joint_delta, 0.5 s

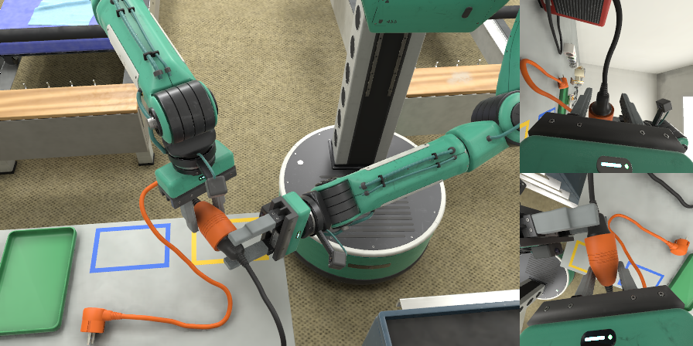R joints 94 71 -97 100 90 -77 -8, 587 -452 143, 15 7 -99, 60 -80 4, 41. L joints 56 -18 -80 50 88 21 54, 653 -402 150, 55 -81 19, -11 16 98, 54. Torso joints 603. Camera 1024 -370 802, -62 1 -78, 1 100 0

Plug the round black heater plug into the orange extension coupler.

R479506504402522523303491 L437597560682663462254500
